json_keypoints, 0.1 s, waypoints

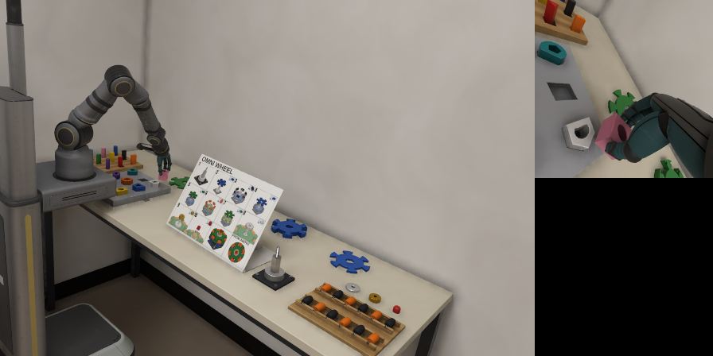R 454 -13 900, 0 -1 -100, 90 45 0, 30, tips 13 19 104, 17 61 105, 3 61 105. Base. Camera -736 -1536 1597, 74 59 -33, 65 -75 13
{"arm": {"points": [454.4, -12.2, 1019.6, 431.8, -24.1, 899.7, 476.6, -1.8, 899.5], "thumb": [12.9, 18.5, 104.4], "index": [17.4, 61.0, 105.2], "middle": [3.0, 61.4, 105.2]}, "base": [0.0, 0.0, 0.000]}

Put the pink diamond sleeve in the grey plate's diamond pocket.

{"arm": {"points": [449.3, 22.4, 1019.3, 436.3, 9.0, 899.4, 460.9, 35.3, 899.3], "thumb": [14.7, 39.5, 98.4], "index": [16.8, 46.7, 101.3], "middle": [3.3, 53.5, 103.1]}, "base": [0.1, 0.5, 0.000]}
